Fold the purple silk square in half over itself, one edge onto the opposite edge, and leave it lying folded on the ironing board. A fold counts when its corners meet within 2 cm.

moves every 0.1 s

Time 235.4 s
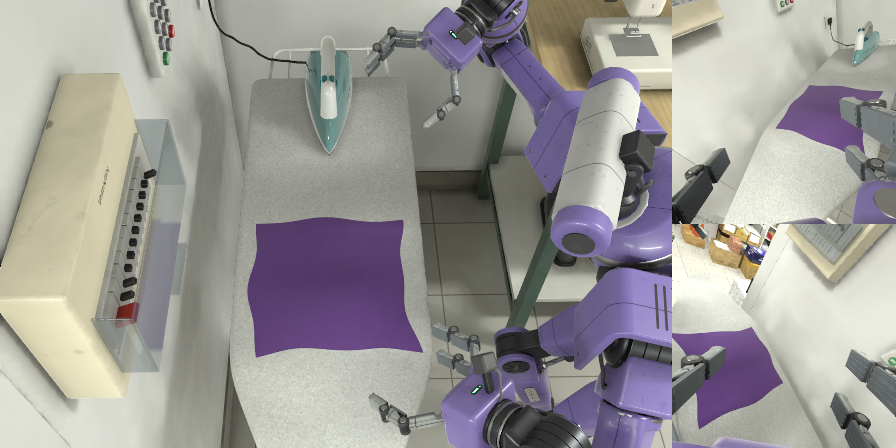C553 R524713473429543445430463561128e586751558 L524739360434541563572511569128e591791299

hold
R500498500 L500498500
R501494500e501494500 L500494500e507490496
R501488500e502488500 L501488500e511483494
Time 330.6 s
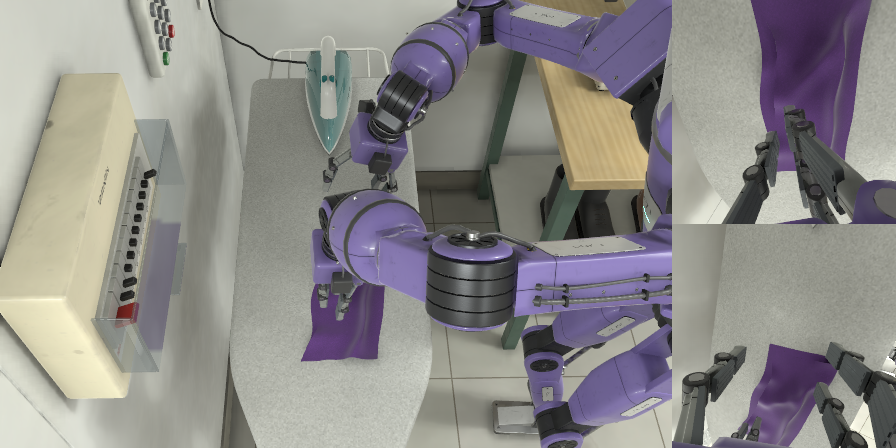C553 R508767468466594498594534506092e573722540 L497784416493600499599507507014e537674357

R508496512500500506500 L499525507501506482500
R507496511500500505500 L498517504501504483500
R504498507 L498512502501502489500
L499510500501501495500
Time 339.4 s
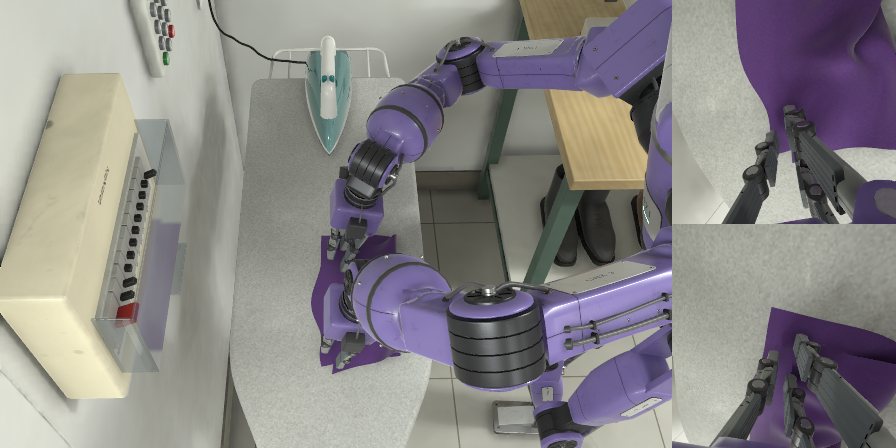C553 R500792448476597493597524499014e563738521 L498792396476597506597524502014e542674339

R500504500
hold
hold
R498503501 L498502500
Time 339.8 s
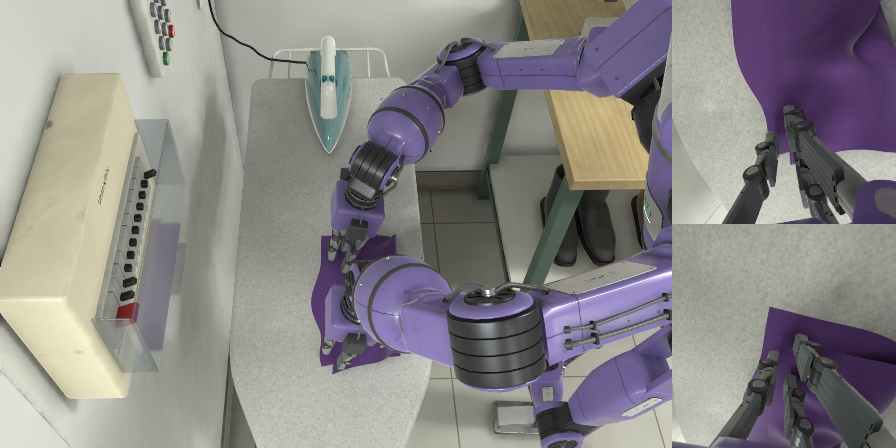C553 R501792448476597493597524499013e563739521 L498792396476597506597524502014e542674339

R496502503 L497502501
R492502505 L495502503
R489502507 L491502505
R487502508 L490502506
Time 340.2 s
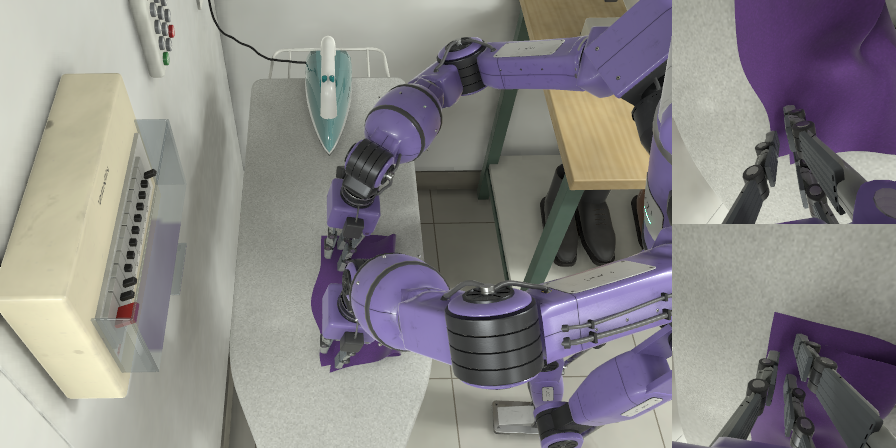C553 R498792449476597493597524499014e563738521 L497792397476597506597524502014e542675340

R488502508 L491502505
R492502505 L494502503
hold
hold
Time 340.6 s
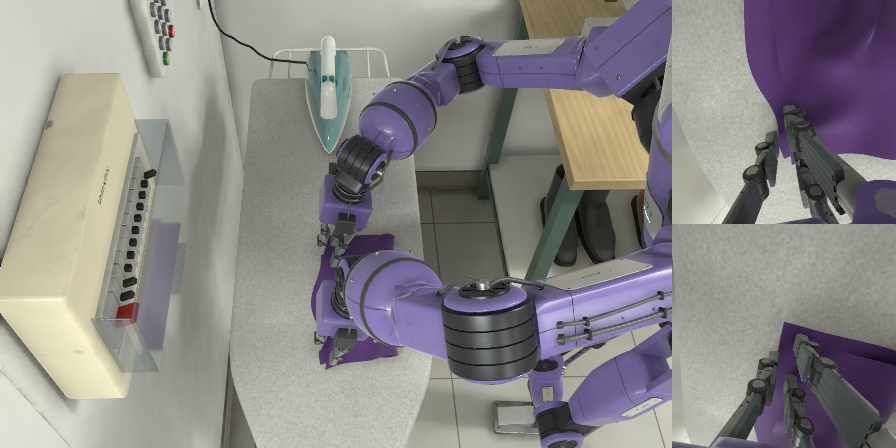C553 R495792451476597493597524499014e562737521 L495792398476597506597524502014e541675342

hold
hold
R496502502 L495502503
R493502504 L492502506
R491502504 L491502507
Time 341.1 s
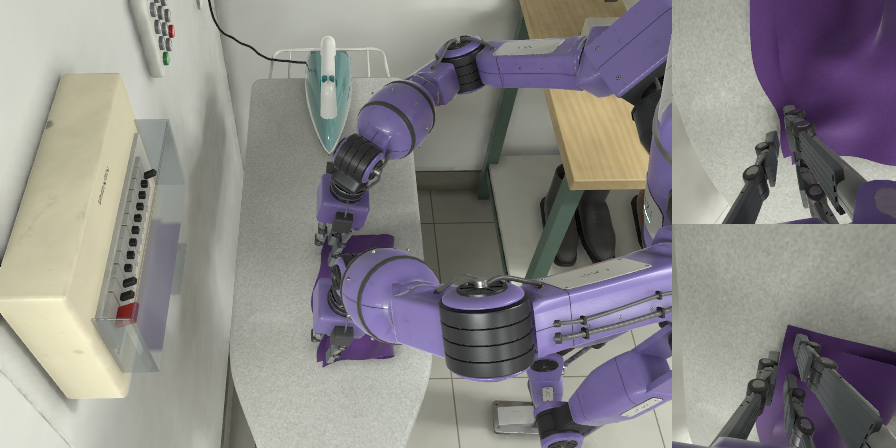C553 R493792452476597493597524499014e562737521 L493792400476597506597524502014e540676343

R492502504500500500500 L491502506
R495502503
L497501501
R499499501 L499499501
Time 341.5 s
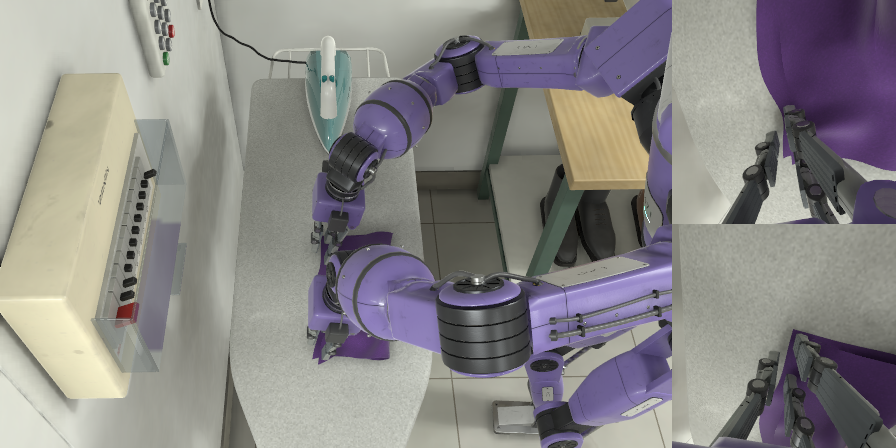C553 R492792452476597493597524499014e562737520 L491792401476597506597524502014e540677344

R499496501 L499496501
R499491500 L499490500
R501484500 L500483500e504486498
R507472504501500503500 L505472502500500503500
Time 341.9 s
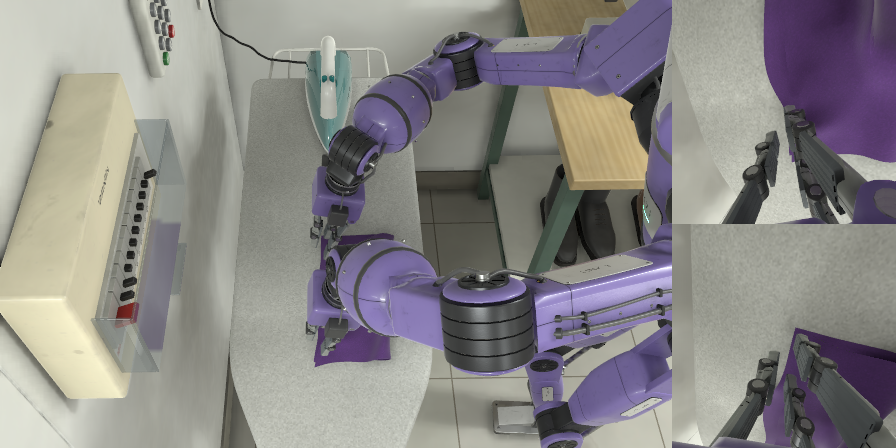C553 R492786453475597493597525499014e561735521 L491786401475597506597525503014e541674343

R513462510502500506500 L511463505498500506500
R519459514503500507500 L516459507496499506500
R523458516504500506500e507479523 L517457507496499506500
R525461517504500505500e509477523 L518461507496500506500e510469502
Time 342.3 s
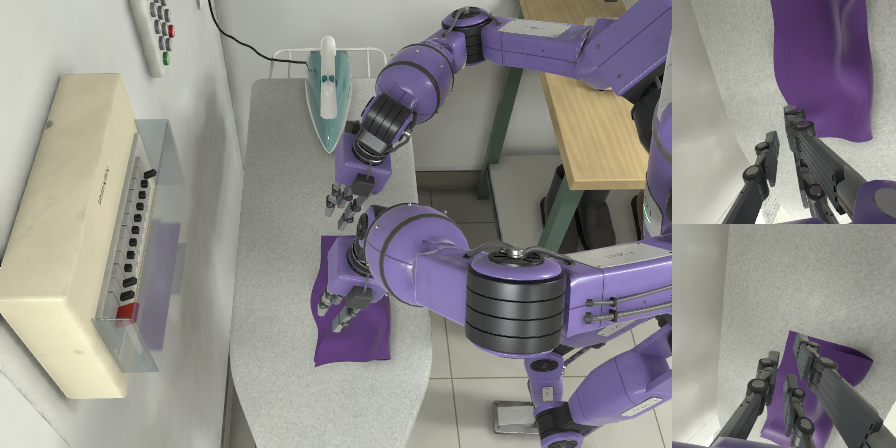C553 R499770458466594497594534500014e564727530 L497770404467594502594533502014e545660342

R524468517503500504500 L517468506497500504500e509475503
R515481511 L510480504498500502500e506484502
R505495504
hold
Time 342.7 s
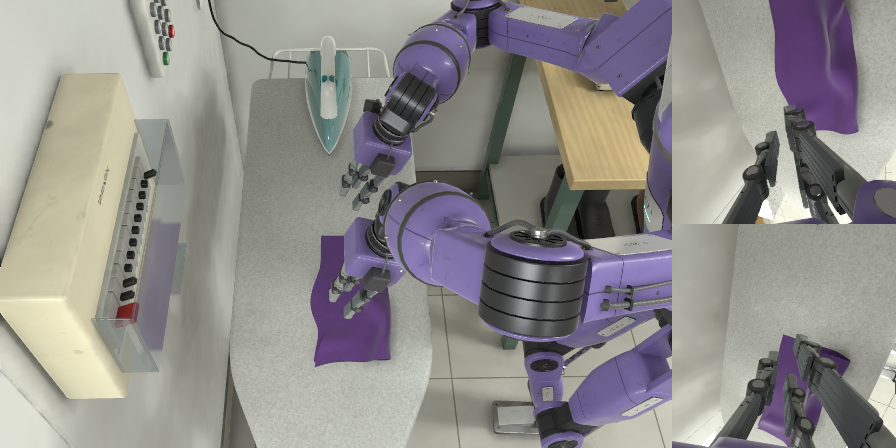C553 R507761463462593499593538501014e568722536 L502761405462593499593538501014e548653343

hold
hold
hold
R501500500 L501500501
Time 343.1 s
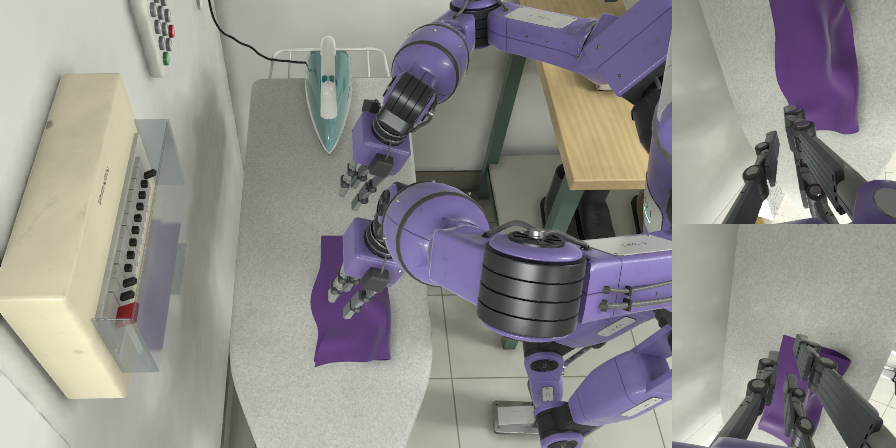C553 R506761463463593500593537501014e568722536 L502761405463593499593537501014e548653343

hold
L500500500
hold
hold
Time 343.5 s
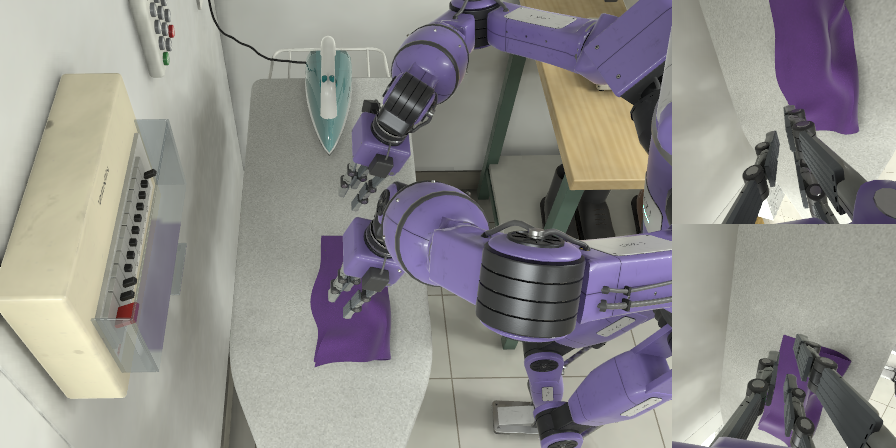C553 R506761463463593500593537501014e568722536 L502761406463593499593537501014e548653343

hold
R506495504500500501540 L506495493500500501540
R511489508500500501540 L513489486500500501540
R516484511500501502540 L519484480500500502540
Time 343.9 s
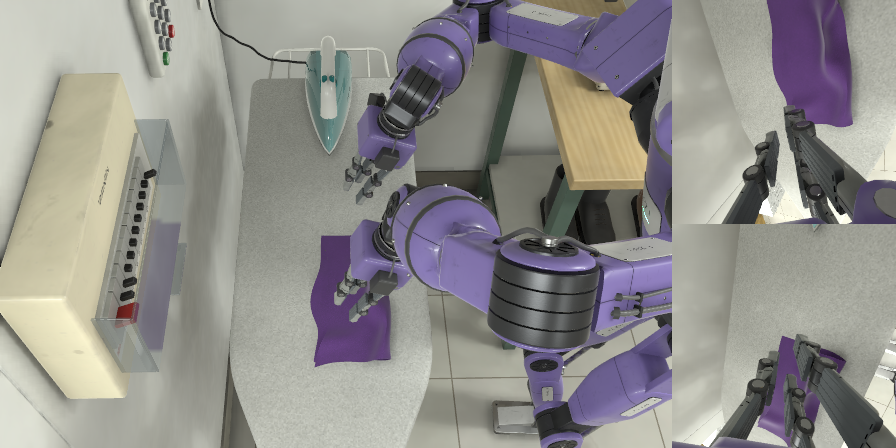C553 R509758465461592500592539501014e569720538 L505758402461592500592539501014e550651339

R518483513500501502540 L522483477500500502540
R518482514500500502540 L522483476500500502540
R517482513500500501540 L521483476500500501540e526488473
R515485511500500501540 L519485479500500501540
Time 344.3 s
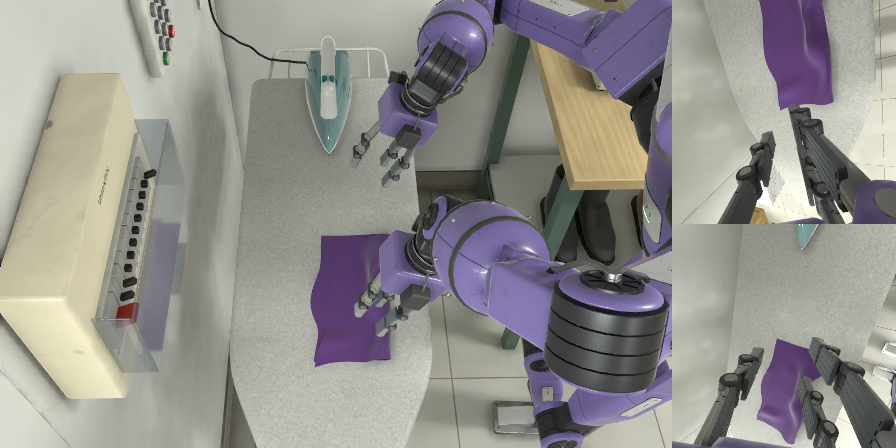C553 R517750471458591499591542500054e576714545 L515750391459591500591541501033e561646327

R513488509500500501537 L515487484500500501540
R507493506 L508492491500500501540
L502499497499499500534
hold
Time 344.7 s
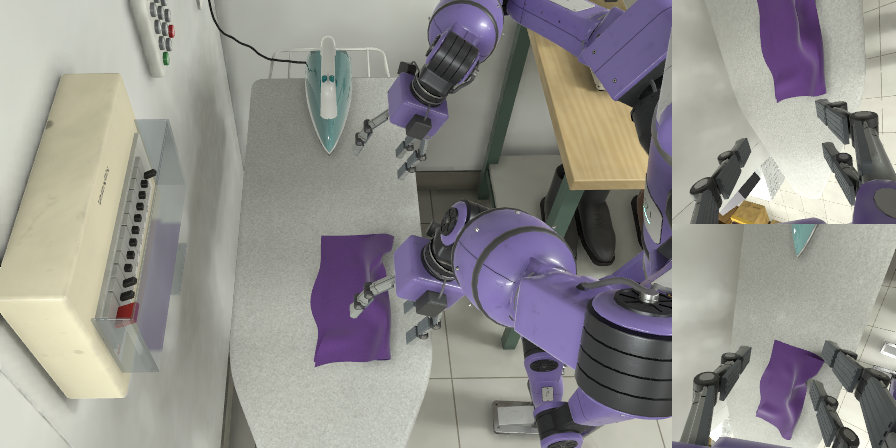C553 R520748473458591499591542501089e579711548 L518748388457590500590543501090e566645321

R499500500
L500499500
hold
hold
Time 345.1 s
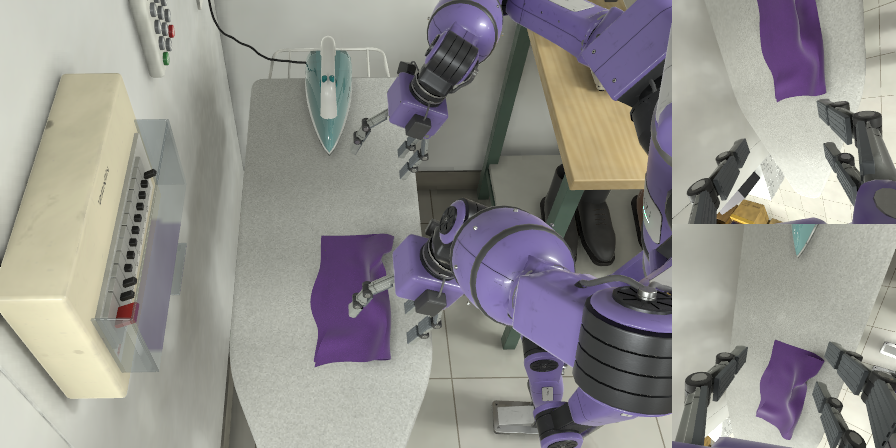C553 R520747473458591499591542501090e579711548 L518747388457590499590543501090e566645321

hold
hold
hold
R500500500
R499500500 L499501499
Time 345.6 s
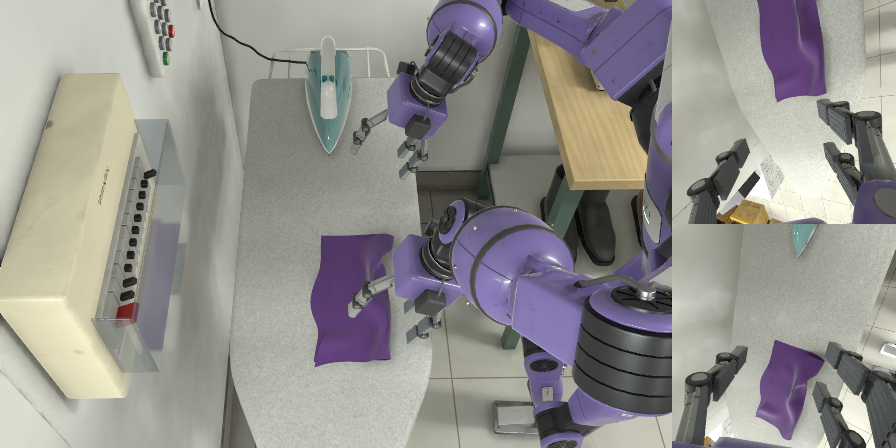C553 R520747473458591499591542501090e579711548 L518747388457591499591543501090e566645321

hold
hold
hold
hold
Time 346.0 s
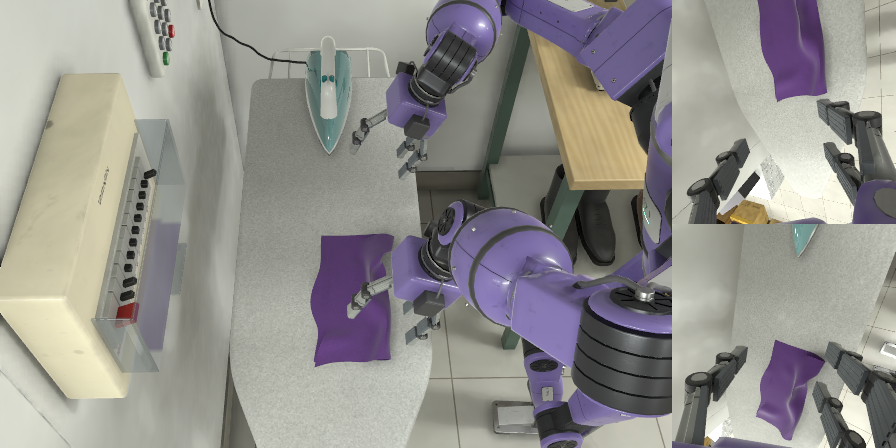C553 R519747473458591499591542501090e579711548 L518748387458591499591542501090e566645321

hold
hold
hold
hold
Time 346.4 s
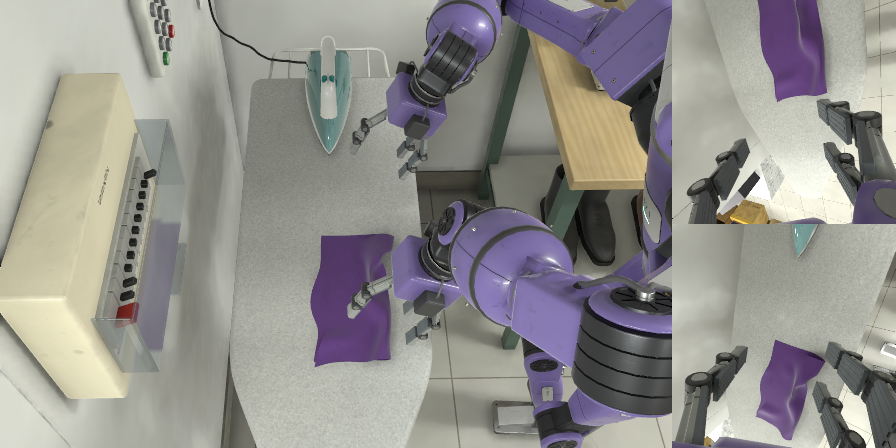C553 R519747473458591499591542501090e579711548 L518748387458591499591542501090e566645321

hold
hold
hold
hold
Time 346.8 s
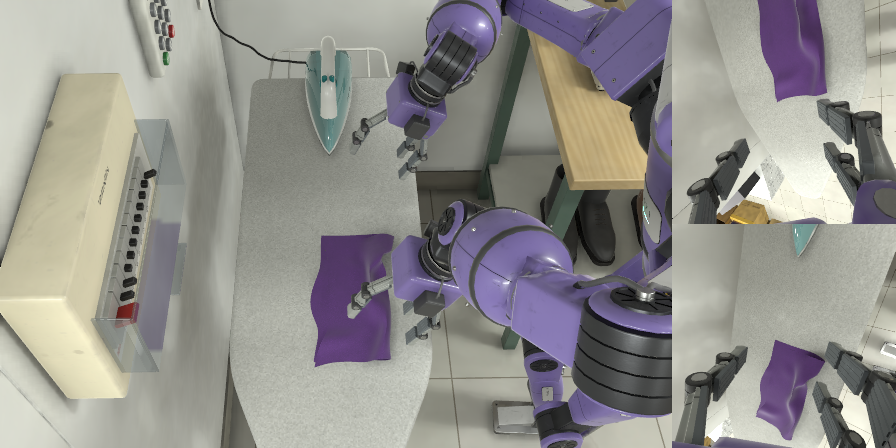C553 R520747473458591499591542501090e579711548 L518748387458591499591542501090e566645321

done
